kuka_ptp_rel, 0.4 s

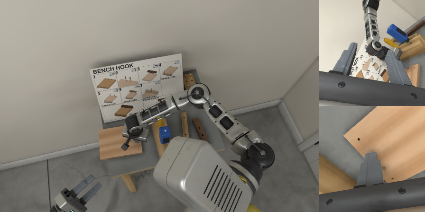R joints 89 13 -113 77 94 -67 123, 477 -40 42, 0 0 -100, 86 51 1, 0. L joints 27 73 -25 103 164 -70 26, 382 217 324, 0 -100 0, -34 0 -94, 51. Torso joints 471. Base. Camera 104 177 1253, 32 -31 -90, -70 -71 0

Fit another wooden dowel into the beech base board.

R: PTP_REL {A1 2.45, A2 1.26, A3 1.25, A4 2.69, A5 0.80, A6 -2.03, A7 0.85}
R: GRIP(0.2)
L: PTP_REL {A1 -0.51, A2 0.57, A3 0.32, A4 0.54, A5 0.48, A6 0.23, A7 -0.37}
